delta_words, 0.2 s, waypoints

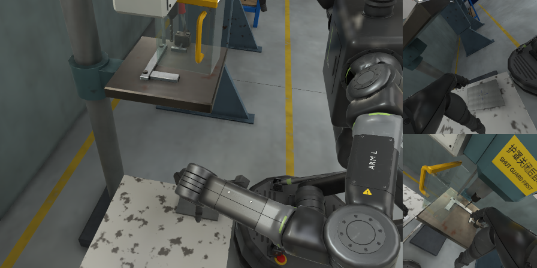R 114 300 812, 0 100 0, -98 0 19, 96, tips 15 -12 123, 21 106 124, 4 106 125, -13 107 122, -28 104 102. L 18 702 500, 1 100 0, 12 0 -99, 96, tips 15 12 123, 21 -106 124, 4 -106 125, -13 -107 122, -28 -104 102. Camera 1420, 3 68 73, 100 -5 0

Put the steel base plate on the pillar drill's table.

R right 0 tipaway 0 L right 9 down 20 away 16 cw 6 tipleft 1
